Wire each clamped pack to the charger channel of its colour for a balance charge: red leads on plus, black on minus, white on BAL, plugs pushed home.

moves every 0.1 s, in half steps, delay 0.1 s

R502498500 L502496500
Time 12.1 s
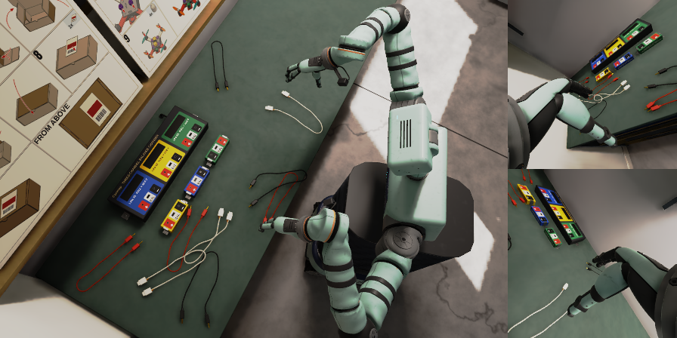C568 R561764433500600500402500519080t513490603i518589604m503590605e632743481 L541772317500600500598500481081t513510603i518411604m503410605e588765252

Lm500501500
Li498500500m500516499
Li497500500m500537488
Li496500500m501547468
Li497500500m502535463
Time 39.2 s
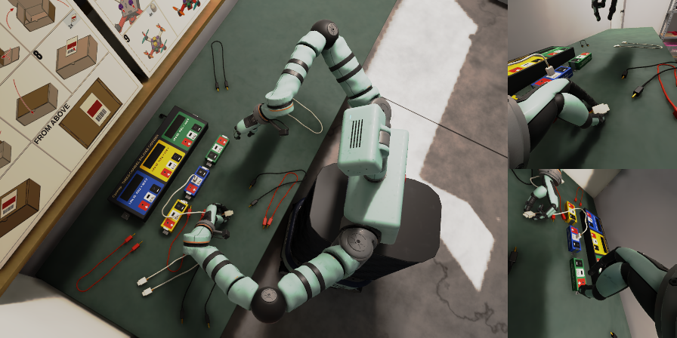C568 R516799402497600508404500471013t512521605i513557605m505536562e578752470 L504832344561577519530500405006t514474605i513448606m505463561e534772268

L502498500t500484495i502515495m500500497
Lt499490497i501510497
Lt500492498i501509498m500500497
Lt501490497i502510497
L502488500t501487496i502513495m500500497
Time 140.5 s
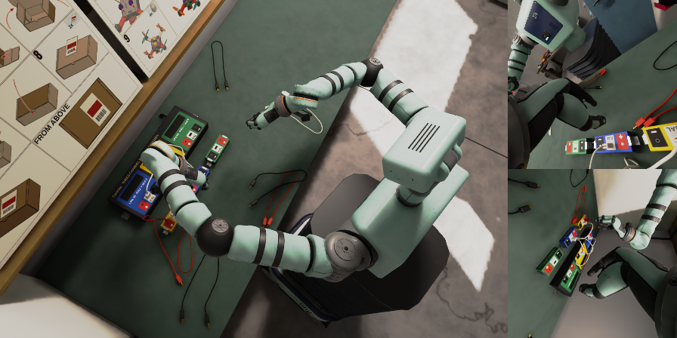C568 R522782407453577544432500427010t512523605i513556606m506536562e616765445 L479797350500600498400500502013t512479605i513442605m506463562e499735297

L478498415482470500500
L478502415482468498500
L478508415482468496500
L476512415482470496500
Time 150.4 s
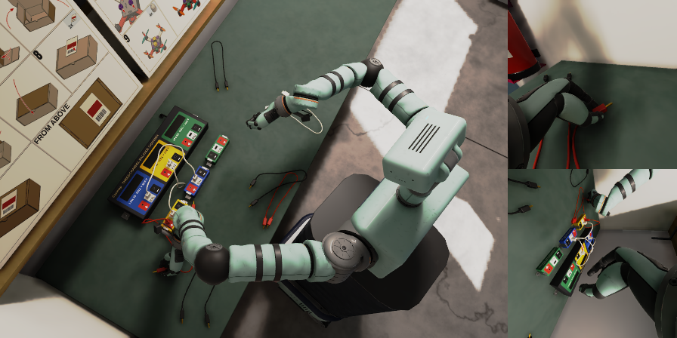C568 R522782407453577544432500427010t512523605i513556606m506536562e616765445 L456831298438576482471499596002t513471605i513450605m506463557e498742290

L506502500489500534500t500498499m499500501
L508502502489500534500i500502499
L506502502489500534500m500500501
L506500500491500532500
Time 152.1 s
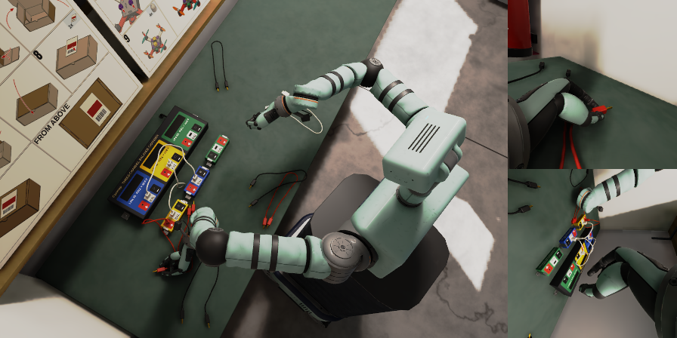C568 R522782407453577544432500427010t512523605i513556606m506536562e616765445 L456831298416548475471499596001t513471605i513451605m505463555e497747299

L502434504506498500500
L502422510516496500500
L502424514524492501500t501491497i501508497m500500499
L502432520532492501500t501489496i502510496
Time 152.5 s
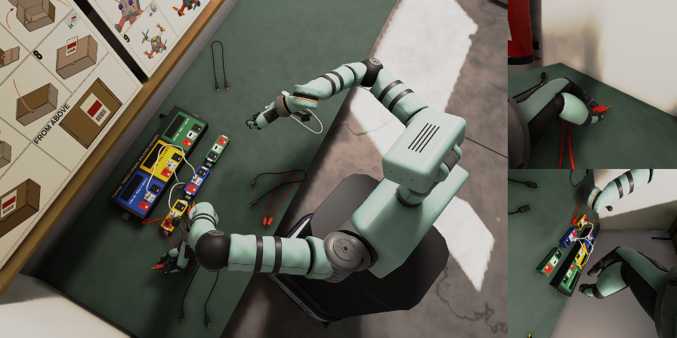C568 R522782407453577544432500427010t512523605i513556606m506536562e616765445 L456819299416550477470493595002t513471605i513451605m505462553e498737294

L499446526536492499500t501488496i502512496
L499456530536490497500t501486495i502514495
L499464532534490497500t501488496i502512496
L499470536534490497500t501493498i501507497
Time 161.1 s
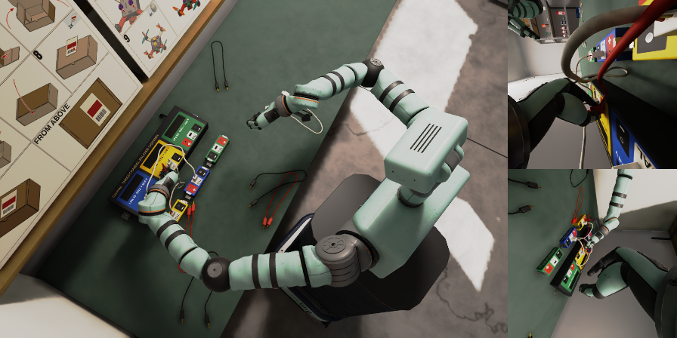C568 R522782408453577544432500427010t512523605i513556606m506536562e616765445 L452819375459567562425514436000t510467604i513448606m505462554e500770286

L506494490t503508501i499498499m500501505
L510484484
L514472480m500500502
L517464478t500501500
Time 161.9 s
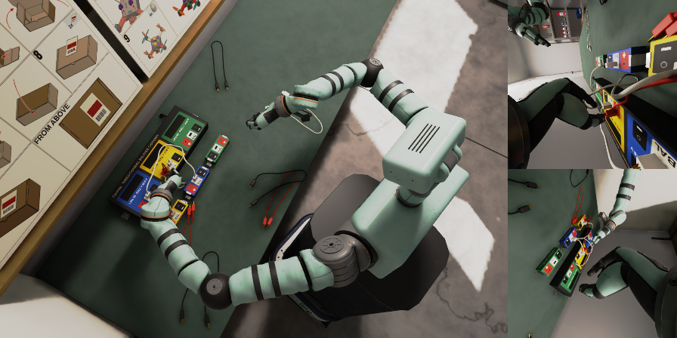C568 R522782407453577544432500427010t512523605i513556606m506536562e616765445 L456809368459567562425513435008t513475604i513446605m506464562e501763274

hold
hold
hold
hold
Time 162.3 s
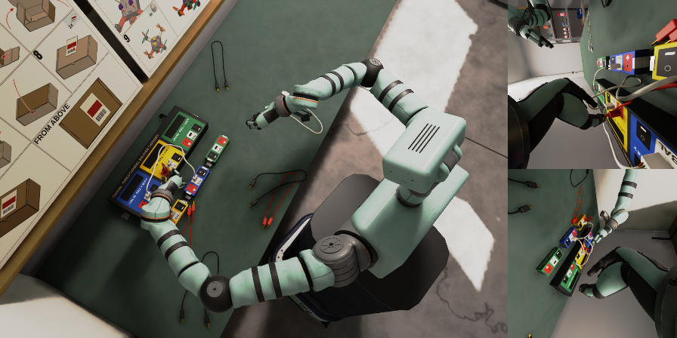C568 R522782408453577544432500427010t512523605i513556606m506536562e616765445 L456809368459567562425514435008t513475604i513446605m506464562e501763274

L508478482494508496500t500504500i500497500
L511462464488514494500
L513460452484518492500
L515464446482524490500
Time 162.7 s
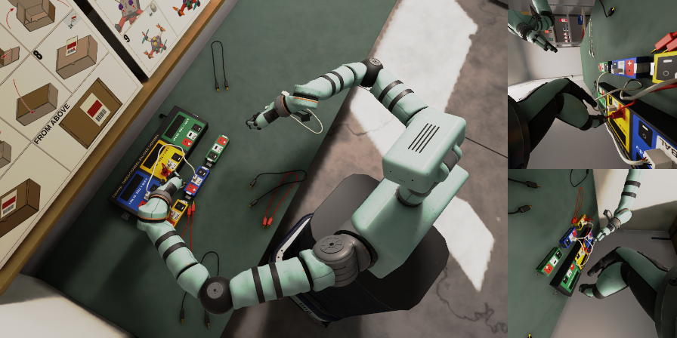C568 R522782407453577544432500427010t512523605i513556606m506536562e616765445 L457804363465572560421512440012t513478604i513443605m506464562e501757271

L517470444480526492500
L517474444478526491500
L515478442476526491500
L517484444476528493500
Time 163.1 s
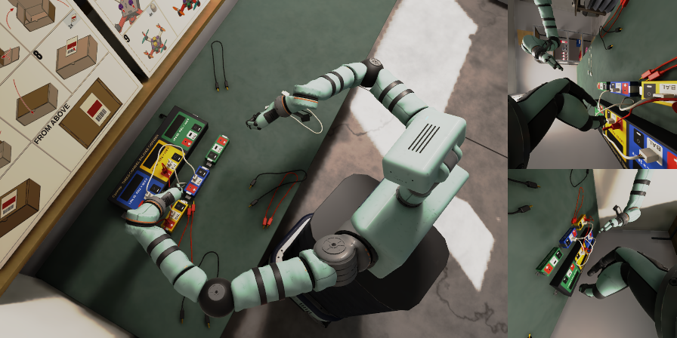C568 R522782407453577544432500427010t512523605i513556606m506536562e616765445 L461799350482582554412510454013t513479604i513443605m506464562e501750271

L517490444476528495500
L517494444474526495500
L519498444474526495500
L519502444474526497500
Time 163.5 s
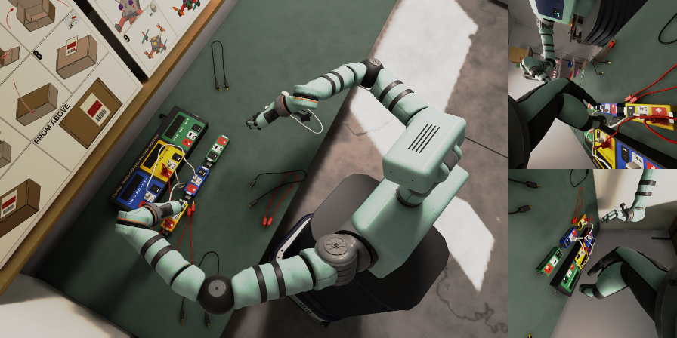C568 R522782407453577544432500427010t512523605i513556606m506536562e616765445 L464798337495591540404507472013t513479604i513443605m506464562e500746272

L519506444474526499500
L519510446476526499500
L519516444476528501500
L519522444476528503500
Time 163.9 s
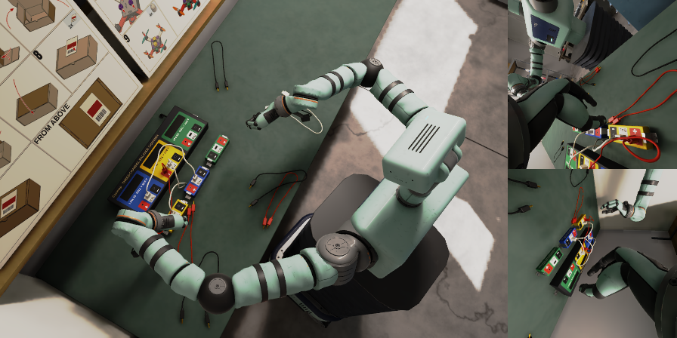C568 R522782407453577544432500427010t512523605i513556606m506536562e616765445 L468800324501597524401504490013t513479604i513443605m506464562e501743272

L521532444476526503500
L521542446476524503500
L517548452480522504500
L515548462484516504500
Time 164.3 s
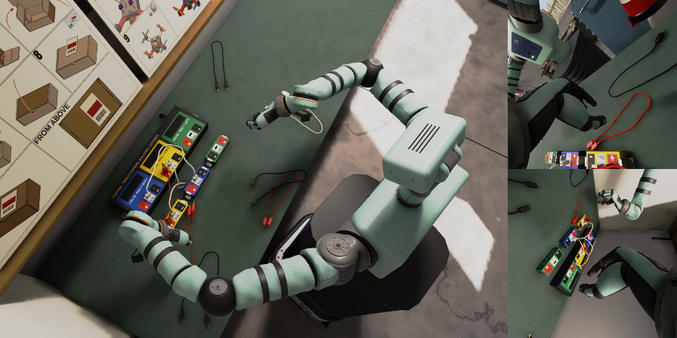C568 R522782407453577544432500427010t512523605i513556606m506536562e616765445 L472808313502600508400501507013t513479604i513443605m506464562e501743271

L513542472490508504500
L508532482
L506516492500502500500
L504502498
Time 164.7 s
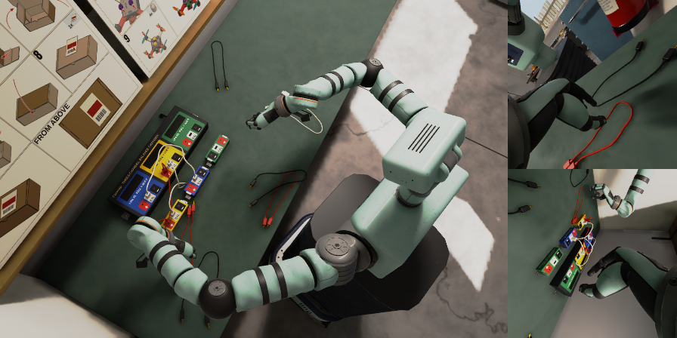C568 R522782407453577544432500427010t512523605i513556606m506536562e616765445 L474818306500600500401500515013t513479604i513443605m506464562e501746270

hold
hold
L504512500t500495500i500504500
L504530500
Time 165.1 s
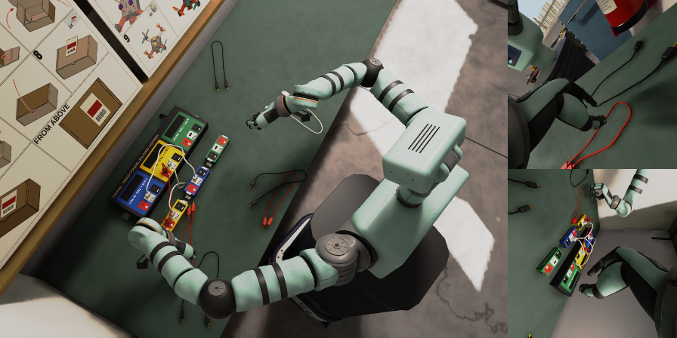C568 R522782408453577544432500427010t512523605i513556606m506536562e616765445 L474820306500600500401500515012t513478604i513443605m506464562e501747270

L502536500t500495500i500504500
L502534500t499496500i500504500
L504528500t500496500i501504500
L504520500t500496500i501504500
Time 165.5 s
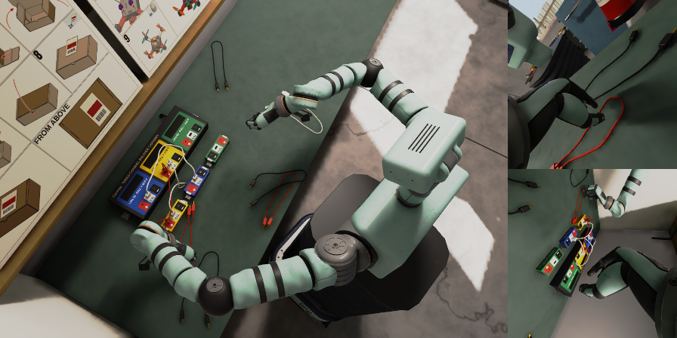C568 R522782407453577544432500427010t512523605i513556606m506536562e616765445 L474828306501600500401501515005t513473604i513448605m506464562e501751271

L504516500i500503500e496508514
L502510500t500496499i500504499
L502504500t500499500i500501500
Lt500497499i500502499
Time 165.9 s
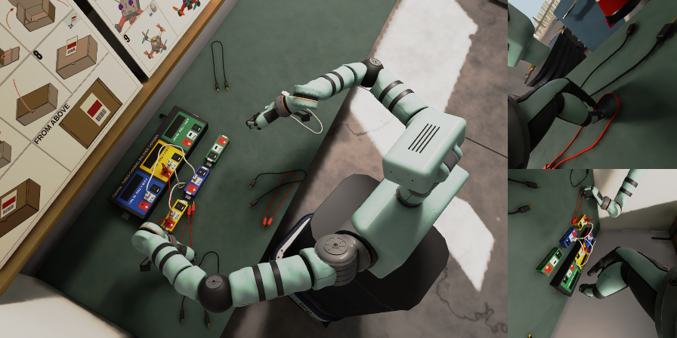C568 R522782408453577544432500427010t512523605i513556606m506536562e616765445 L474832306501600500401500515000t513469604i514453605m506464562e500753273

Lt500493498i501507498m500500498
Lt500501500i500499500m499500500
L504496498t500497499i500503499m500500499
L502496486t501491497i501508497m500500498
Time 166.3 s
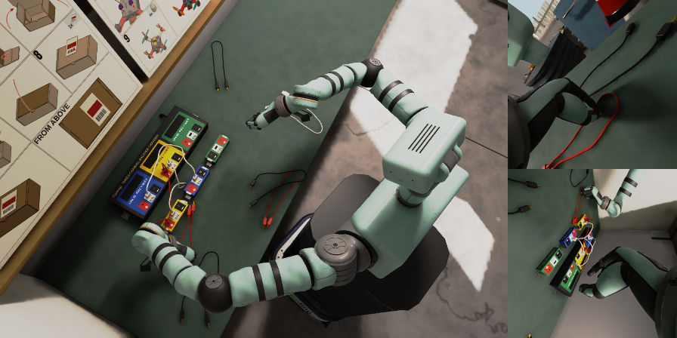C568 R522782407453577544432500427010t512523605i513556606m506536562e616765445 L474832306500600500401500515000t513467603i514454604m505464562e500753273

L499496472t501488496i502511496m500500497
L497496468t501493498i501506498m500500497
L497496468t500503501i499496501m500500503
L499496466t500505501i500496501m500501503
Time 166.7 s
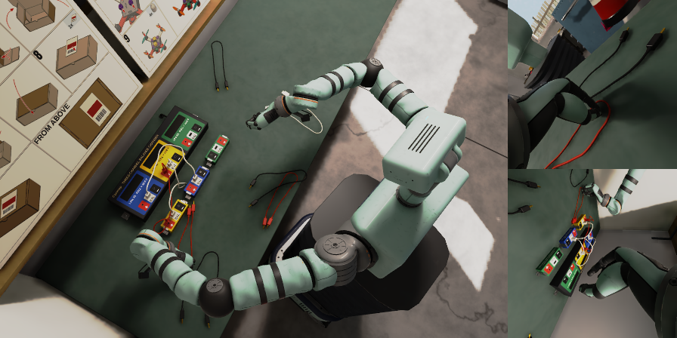C568 R522782407453577544432500427010t512523605i513556606m506536562e616765445 L473832300500600500401500515000t513464603i514456604m505464559e501752271

L499496466i500497501m500500502
L499496468m500499501
L499496468t500497500i500502500
L499496468t501492497i501507497m500500498
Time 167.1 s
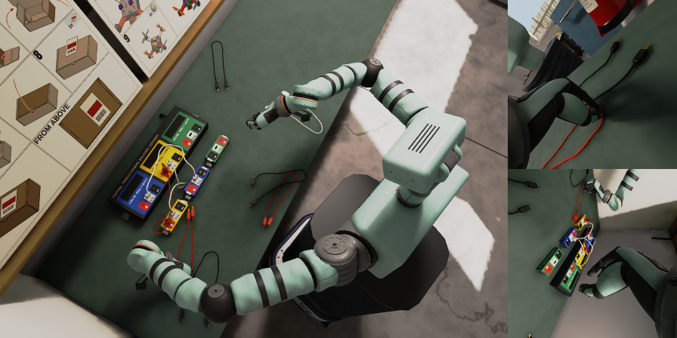C568 R522782408453577544432500427010t512523605i513556606m506536562e616765445 L472832292500600500401500515000t513467604i514454605m505463562e502751267

L499496470t502486495i502512495
L498496482t501490496i501509496m500500497
Lm500500497
L504498500
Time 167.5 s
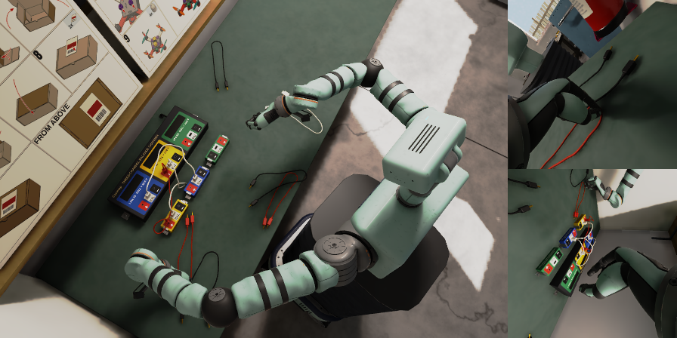C568 R522782407453577544432500427010t512523605i513556606m506536562e616765445 L471832288500600500401500515000t512464603i514456604m505463558e503750265

Lt500505502i499497502m500500504
L504494500t500503501i499497501m500499503
L504486504t500505501i499495501m500500502
L504476508t500509501i499492500m500500501
L504462510t500511500i499489500
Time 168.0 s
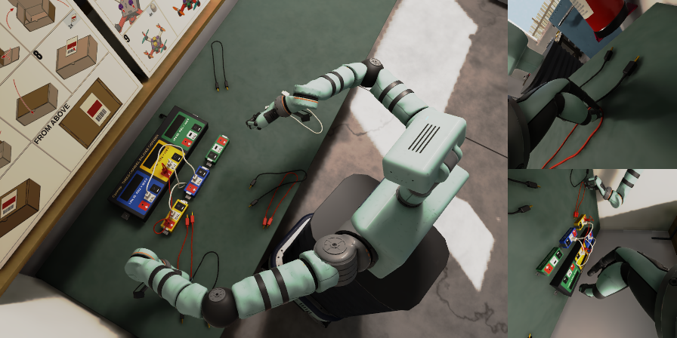C568 R522782407453577544432500427010t512523605i513556606m506536562e616765445 L471830288500600500401500515000t512468604i513452605m505463561e503749265

L504452508t500510500m500500501
L504448500
L504448494
L502454492
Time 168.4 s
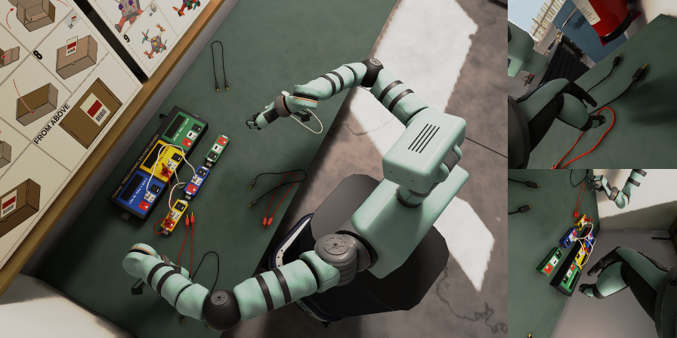C568 R522782408453577544432500427010t512523605i513556606m506536562e616765445 L471820289500600500401500515013t512478604i513443605m505463562e505743262

L500464492
L502478496
hold
hold
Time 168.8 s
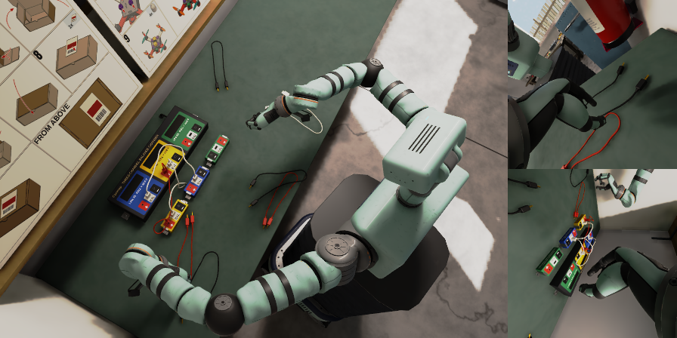C568 R522782407453577544432500427010t512523605i513556606m506536562e616765445 L471814288500600500401500515014t512479604i513443605m505463562e505741261

hold
B501496500
B504485499
L504494502 B508470499
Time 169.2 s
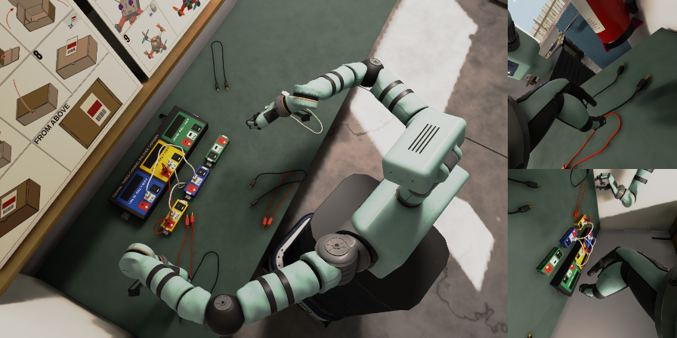C568 R523782409453577544432501427010t512523605i513556606m506536562e618765448 L472815289501600501401501515014t512479604i513443605m505463562e507741264

B511458499
B513451499
B513450498
B512455498
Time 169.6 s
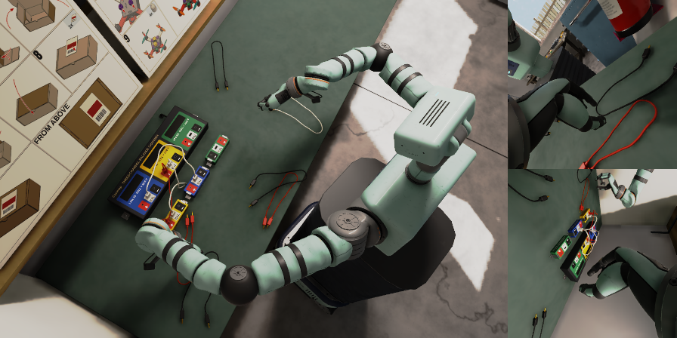C568 R534782431453577544431499427010t512523605i513556606m506536562e629766466 L482813311500600500401500516014t512479604i513443605m505463562e516741283

B509466499
B505481500
hold
hold
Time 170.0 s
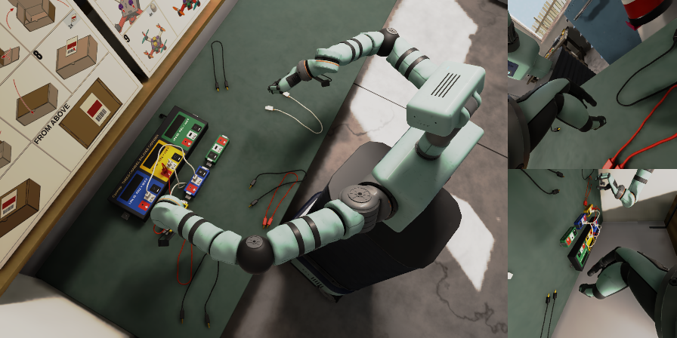C568 R540782440453577544431499427010t512523605i513556606m506536562e633765475 L487813320500600500401500516014t512479604i513443605m505463562e521741292

hold
hold
hold
hold
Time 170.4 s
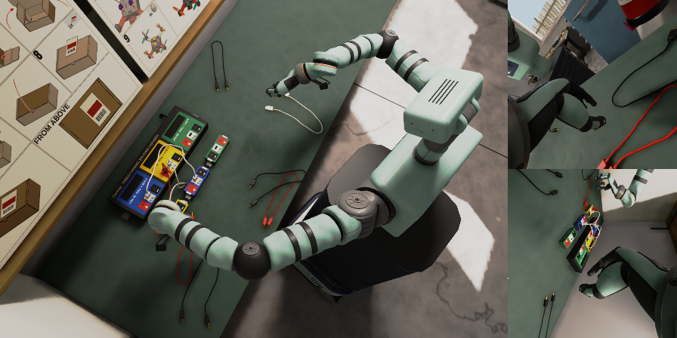C568 R538782438454577544431500427010t512523605i513556606m506536562e633765475 L486814318500600500401500516014t512479604i513443605m505463562e521741292

hold
hold
hold
hold
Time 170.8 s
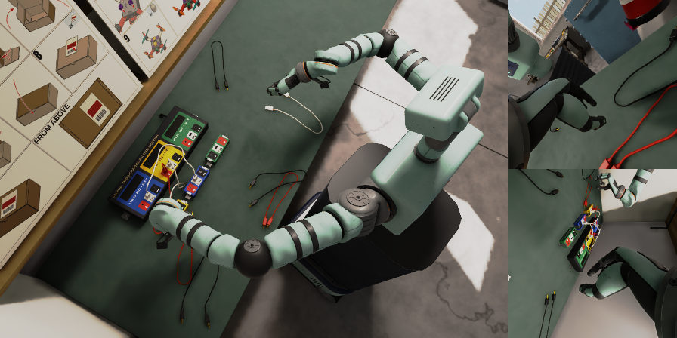C568 R538782438454577544431500427010t512523605i513556606m506536562e633765475 L486814318500600500401500516014t512479604i513443605m505463562e521741292

L502496502502490500500
L502496504504480502500
L502496502508474502500
L500496500510470500500
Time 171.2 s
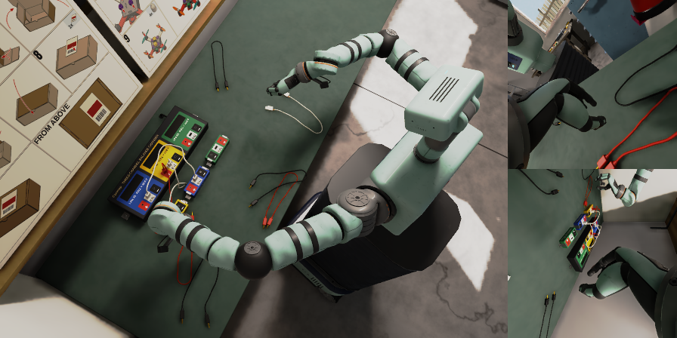C568 R539782438453577544431500427010t512523605i513556606m506536562e633765475 L486814319499600504400499503014t512479604i513443605m505463562e522741290

L500498500510466498500
L500498500510464498500
L498498502510466500500
L500498502510466498500
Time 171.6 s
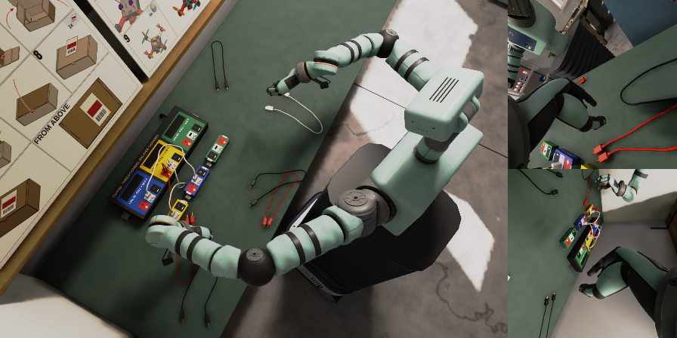C568 R538782438453577544431500427010t512523605i513556606m506536562e633765475 L485814319498599511403501477014t512479604i513443605m505463562e523742287

L500498500510464496500
L500498500510466498500
L500498500510466498500
L500498500510466496500
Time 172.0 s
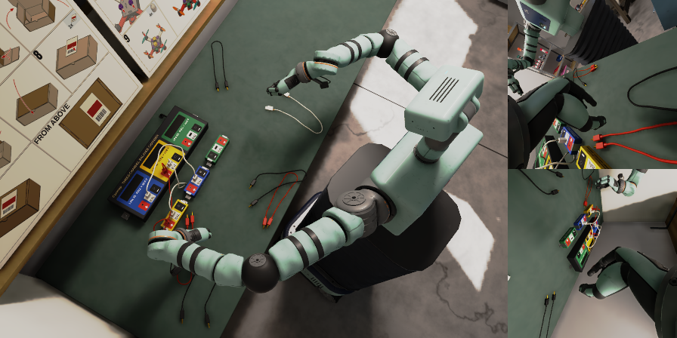C568 R539782438453577544431500427010t512523605i513556606m506536562e633765475 L484815320497598517413506452014t512479604i513443605m505463562e526741283

L500500502510466494500
L500500502510466494500
L500498500512466494500
L500498500512466494500
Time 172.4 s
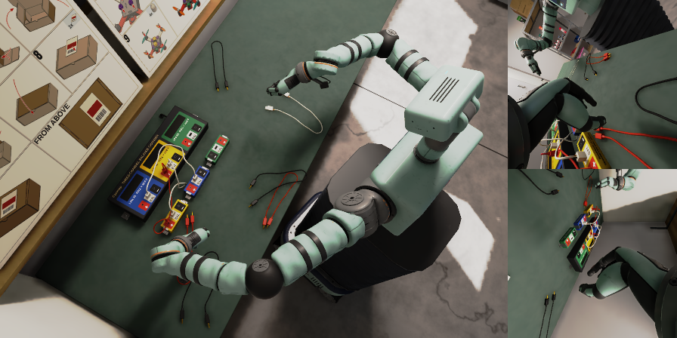C568 R538782438453577544431500427010t512523605i513556606m506536562e633765475 L483815320496597525429515431014t512479604i513443605m505463562e528741280

L500500500510466492500
L500500500510468492500
L500500502512468492500
L500500502512468492500
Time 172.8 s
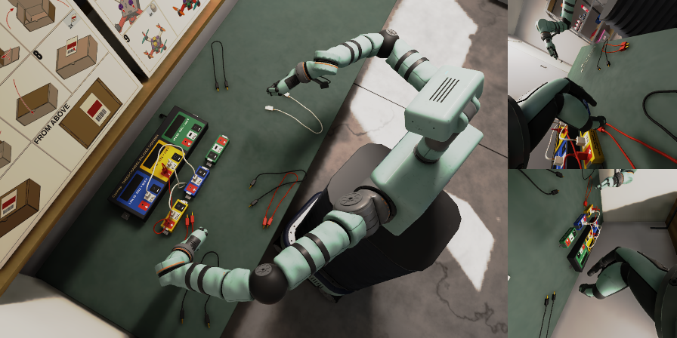C568 R539782438453577544431500427010t512523605i513556606m506536562e633765475 L483816320495595530447523418014t512479604i513443605m505463562e530740278

L500498500510468490500
L500498500510468490500
L500500500512468490500
L500500502512468488500
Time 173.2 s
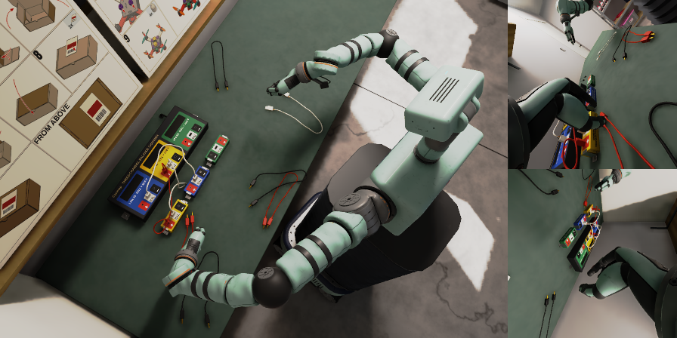C568 R539782438453577544431500427010t512523605i513556606m506536562e633765475 L482817321494592538474535410014t512479604i513443605m505463562e532739275

L498500502512468488500
L498500502512468488500
L500500500512468488500
L500500500512470486500
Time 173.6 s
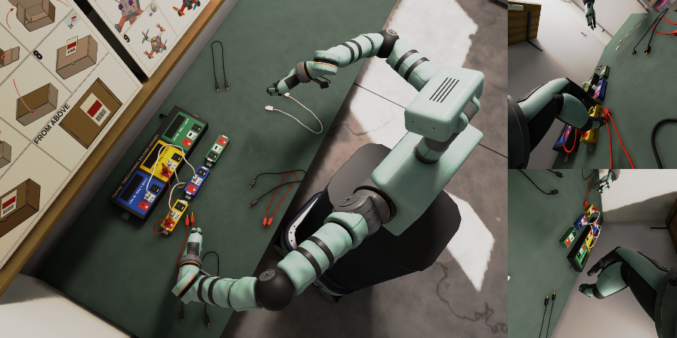C568 R538782438453577544431500427010t512523605i513556606m506536562e633765475 L481817321493590544498544410014t512479604i513443605m505463562e533739274

L500500502512470486500
L500500502512470486500
L500500500510470484500
L500500502512470484500
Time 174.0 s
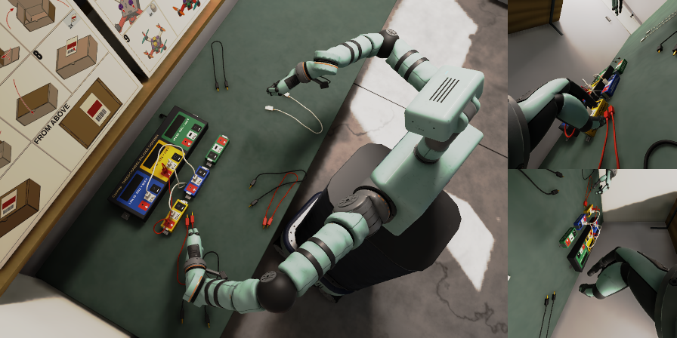C568 R538782438453577544431500427010t512523605i513556606m506536562e633765475 L480818322492586551527551418014t512479604i513443605m505463562e534738273

L500500502512470484500
L500502500512472484500
L500500502512472484500
L500500502512472482500
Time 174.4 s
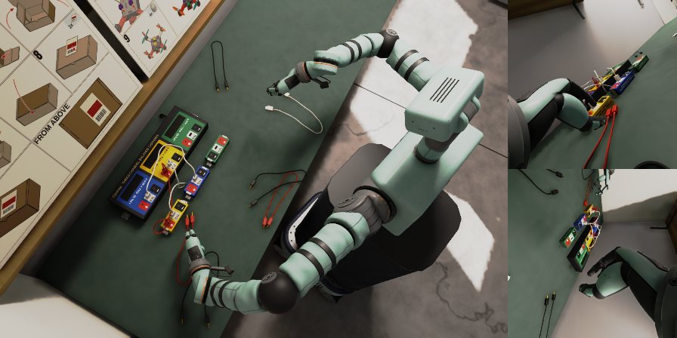C568 R539782438453577544431500427010t512523605i513556606m506536562e633765475 L479819322490582557551553432014t512479604i513443605m505463562e535737272

L500500502512472480500
L498502502512472482500
L498502502512472482500
L500500502512472480500
